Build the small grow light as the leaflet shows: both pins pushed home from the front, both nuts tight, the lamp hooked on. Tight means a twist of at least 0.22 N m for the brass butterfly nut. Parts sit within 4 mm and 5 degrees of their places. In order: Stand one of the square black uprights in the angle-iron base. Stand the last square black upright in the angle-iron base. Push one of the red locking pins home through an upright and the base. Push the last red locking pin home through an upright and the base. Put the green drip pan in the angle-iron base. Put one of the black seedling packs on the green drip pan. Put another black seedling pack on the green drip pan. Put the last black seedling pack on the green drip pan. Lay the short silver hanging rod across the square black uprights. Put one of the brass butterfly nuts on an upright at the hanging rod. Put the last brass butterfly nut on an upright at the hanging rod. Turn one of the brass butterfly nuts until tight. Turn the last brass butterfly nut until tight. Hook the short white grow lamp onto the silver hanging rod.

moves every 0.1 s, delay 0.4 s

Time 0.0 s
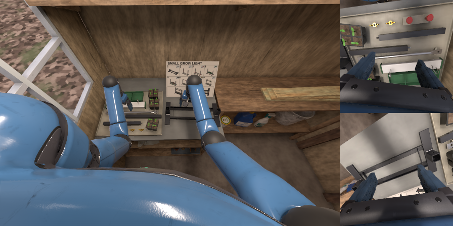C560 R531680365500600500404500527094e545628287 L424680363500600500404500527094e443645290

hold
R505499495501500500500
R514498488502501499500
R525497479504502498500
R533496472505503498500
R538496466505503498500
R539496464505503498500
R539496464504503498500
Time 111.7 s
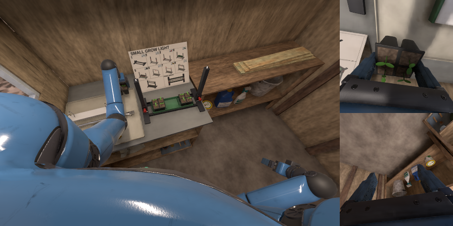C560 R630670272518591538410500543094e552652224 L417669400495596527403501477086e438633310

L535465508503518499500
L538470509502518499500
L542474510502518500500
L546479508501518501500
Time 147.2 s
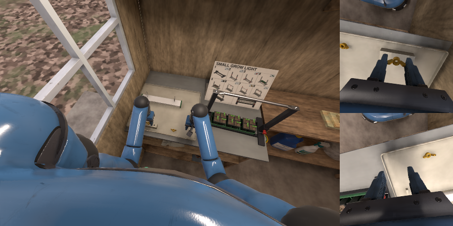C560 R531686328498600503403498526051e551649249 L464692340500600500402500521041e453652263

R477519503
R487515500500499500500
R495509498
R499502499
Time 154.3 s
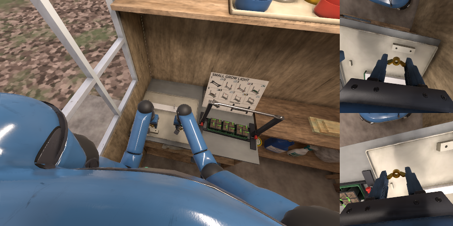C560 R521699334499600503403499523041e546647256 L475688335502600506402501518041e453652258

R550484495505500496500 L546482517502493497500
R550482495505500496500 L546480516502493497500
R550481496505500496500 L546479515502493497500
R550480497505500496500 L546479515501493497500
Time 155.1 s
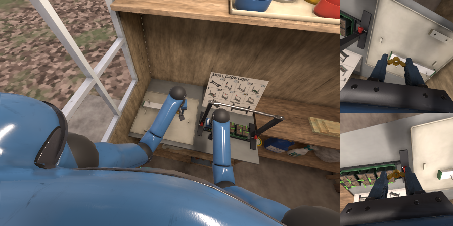C560 R566688329507598517403503523041e557651242 L516673351507598516400507499041e470646282

R548476501504499496500 L544474510498493499500
R547476502503499497500 L544474509497492500500
R547476503502500497500 L543475509496492500500
R548476503502500497500 L538481507494493501500
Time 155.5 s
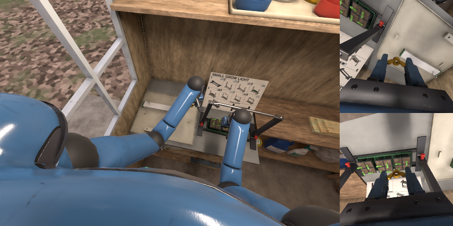C560 R588678328512596524403506523041e560651242 L536663357507598517401510486041e484638293

R547476504502500498500 L530490504492495503500
R546476504501500498500 L516500501492497503500
R547476504500499499500 L504506499493496502500
R547477505498499500500 L498506499496484501500
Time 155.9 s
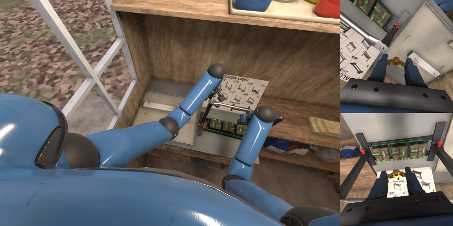C560 R609667329516594529403509522041e567649249 L556651362505599513404509474041e499623302

R547479506497500500500 L498502500499471500500
R547481506495500502500 L499500500500465500500
R546484507492500504500 L500500499500466500500
R539491506489500506500 L500499499500479500500
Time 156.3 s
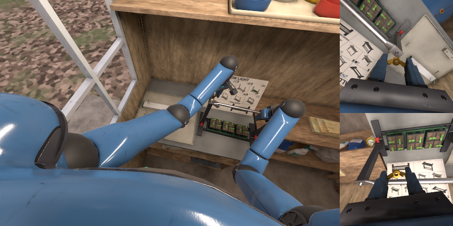C560 R630657331517594531403511521041e579643258 L564651363500600501406501467041e507610308

R529498505487500508500
R516503503487500507500 L500500500500499500500
R506505501490500506500
R500504500493500504500
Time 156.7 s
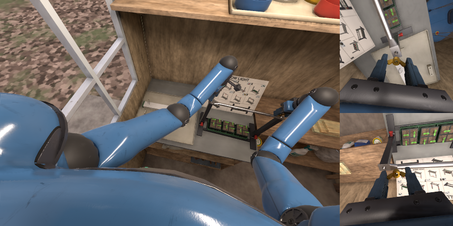C560 R652649334513596523402509520041e596631269 L564651363500600500432500426041e507610309

R499502499495497502500
R499501499498479501500
R499501499500461500500
R500500500500454500500
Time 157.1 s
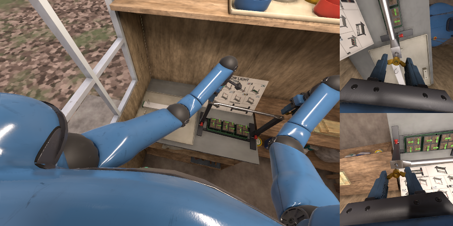C560 R660650335502600505402501519041e606616278 L564651362500600500437500422041e507610308

R500500500500452500500
R499499500500451500500
R499499500500455500500
R500499500500473500500
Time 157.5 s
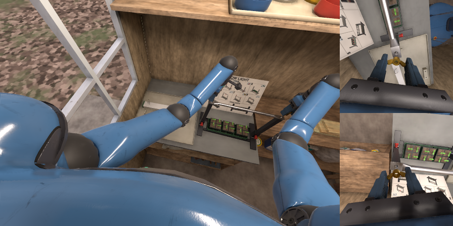C560 R660651335500600500401500487041e607614279 L564651363500600500437500422041e507610308

R500499499500491500500
hold
hold
R500504500 L500504499
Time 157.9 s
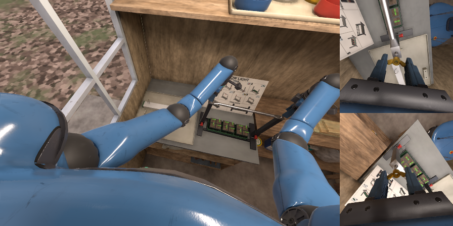C560 R660651335499600500434500425041e607614280 L564651363500600500437500422041e507610308

R500508500 L501509499
R500509499500500499500 L502510499
R500508499 L502509500
R499508499 L501508500
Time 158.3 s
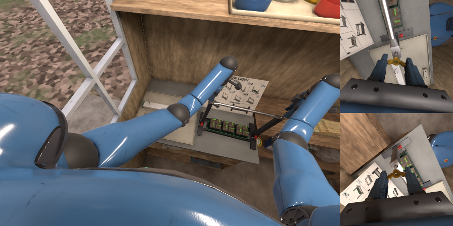C560 R660651335499600500440500420041e607614280 L564651363500600500437500422041e507610308

R499507500 L500507499
R500506500 L500506499
R500505500 L499506500500504500500
R500504499 L499503500500521500500
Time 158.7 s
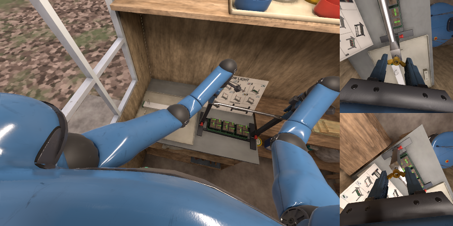C560 R660654335500600500440500420041e606615279 L564655362500600500437500422041e507610308

R500504499500503500500 L500501500500540500500
R500503500500521500500 L500501500500549500500
R499502500500541500500 L500501500500550500500
R500502500500549500500 L500501500500550500500
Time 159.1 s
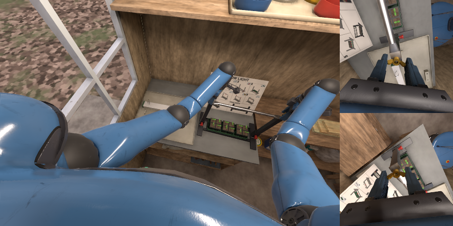C560 R660658335500600500440500420041e606616279 L564658362500600500435500424041e507611308

R500502500500551500500 L500501500500550500500
R500502500500551500500 L500501500500550500500
R500502500500551500500 L500501500500550500500
R500502500500551500500 L500501500500550500500
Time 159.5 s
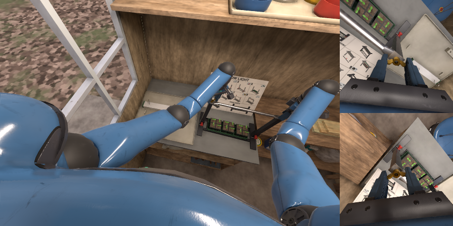C560 R660658335500600500418500443041e606616279 L565659362500600500402500482041e507611308

R500502500500550500500 L501501500500550500500
R500502500500551500500 L501501500500550500500
R500502500500551500500 L500501500500550500500
R500502500500551500500 L500501500500551500500
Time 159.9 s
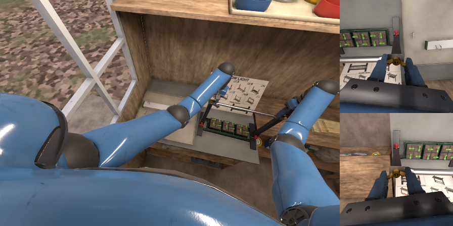C560 R660658335500600500401500516041e606616279 L564659362500600500417500555041e507611308

R500502499500551500500 L500501500500551500500
R499502499500551500500 L500501500500550500500
R499502500500551500500 L500501500500550500500
R500502500500551501500 L501500500500550500500
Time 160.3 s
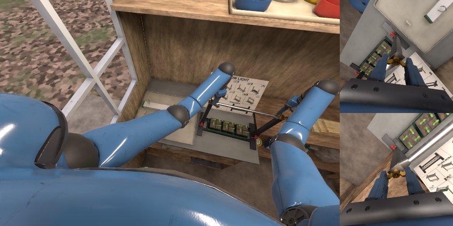C560 R660658335500600500440500580041e606616279 L564659362500600500479500598041e507611308

R500502500500550501500 L501500500500550500500
R500502500500550500500 L500500500500550500500
R499501500499551500500 L500500500500550500500
R499501499500551501500 L500500500500550500500
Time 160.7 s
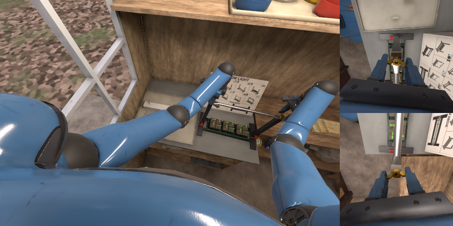C560 R660658335500600501513499599041e606616279 L564659362500600500553500585041e507611308

R499501499500551501500 L500500500500550500500
R500501499500550500500 L500500500500550500500
R499501499500550500500 L500500500500547500500
R499501500500550501500 L500500500500529500500
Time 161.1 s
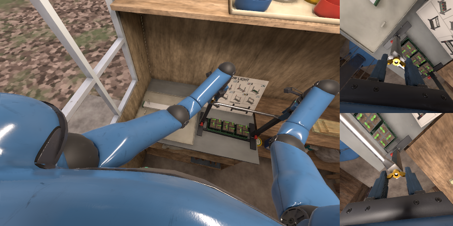C560 R660658335500600500578500562041e606616279 L564659362500600500597500524041e507611308

R500501500500547501500
R500501500500529501500
hold
hold
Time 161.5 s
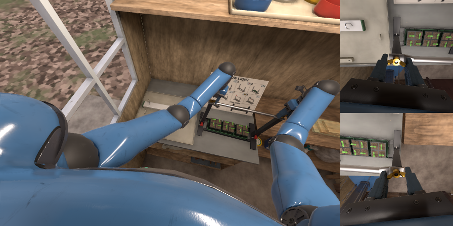C560 R660658335501600501599499490041e606616278 L564659362500600500587500451041e507611308

R499501500500500500500
hold
hold
R500501499500499501515 L500500500500500500514
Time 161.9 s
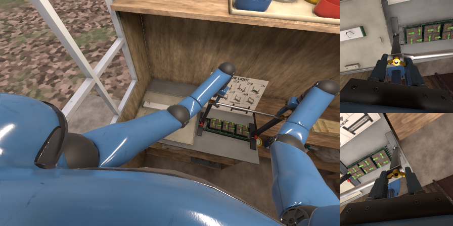C560 R660658335500600500585500447041e606616279 L565659362500600500583500444041e507611308

R500501499500499501511 L500500500500500500511
hold
R500501500500500500500
hold
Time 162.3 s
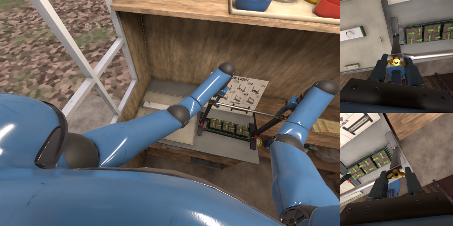C560 R660658335501600500585500447041e606616279 L564659362500600500583500444041e507611308

hold
R499499500500496500500 L499500499500497500500
R499499500500478500500 L499500499500479500500
R500499500500459500500 L500499500500459500500
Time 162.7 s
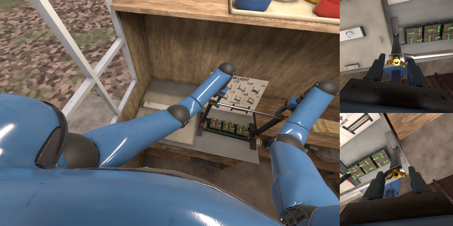C560 R660659335500600500585500447056e606616278 L564659362500600500583500444052e507611308

R500500500500451500500 L500499500500451500500
R500500499500449500500 L500500500500449500500
R500500499500449500500 L500500500500449500500
R500499500500449500500 L500500500500449500500
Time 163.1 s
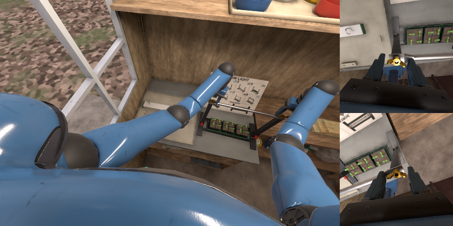C560 R660659335500600500592500460052e606616278 L564659362500600500590500456052e507611308

R500499500500449500500 L500499499500450500500
R499500500500449500500 L500499499500450500500
R499500499500449500500 L500500500500449500500
R500500500500449500500 L500500500500449500500
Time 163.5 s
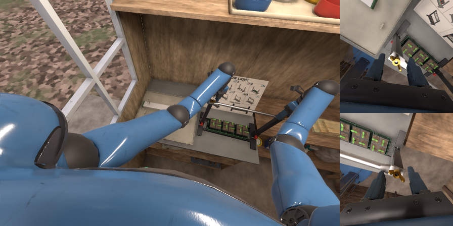C560 R660659335500600500594500535052e606616278 L564659362500600500595500531052e507611308

R500499500500449500500 L500500500500449500500
R500499500500449500500 L499500500500450500500
R500500499500449500500 L499500499500450500500
R500500499500450500500 L500499499500449500500
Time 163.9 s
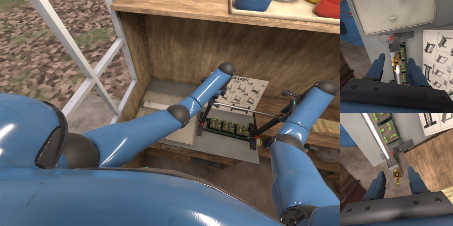C560 R660659335500600500541500591052e606616278 L565659362500600500546500589052e507611308

R500499500500450500500 L500499500500449500500
R500499500500453500500 L500500500500453500500
R500500500500470499500 L500500500500471500500
L500499500500490500500
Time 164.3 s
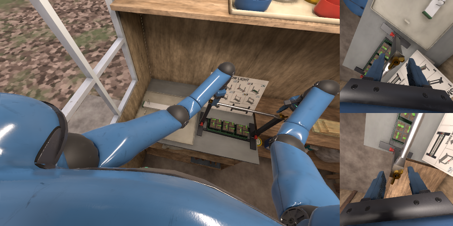C560 R660659335500600500465500594052e606616278 L564659362500600500470500595052e507611308

hold
R499499499500500500460 L499500500500500500460
R499499499500500500460 L499500499500501500460
R500500500500500500460 L500500499500501500460
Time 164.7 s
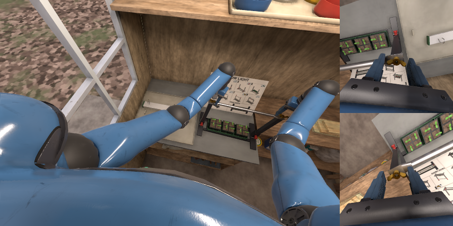C560 R660659335500600500416500554052e606616278 L564659362500600500419500559052e507611308

R500500500500500500460
R500500500500501500490
R500500500500501500490 L500500500500500500460
R500500500500504500490 L500500500500503500500
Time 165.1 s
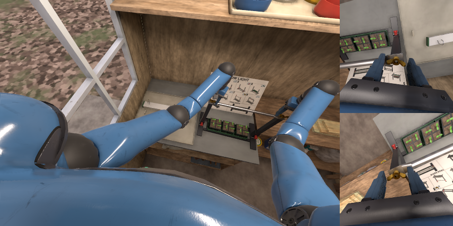C560 R660659335500600500415500553043e606616278 L564659362500600500418500558052e507611308

R500500500500522500500 L500500500500522500500
R500500500500541500500 L500500500500541500500
R500500500500549500500 L500500500500549500500
R500500500500551500500 L500500500500551500500
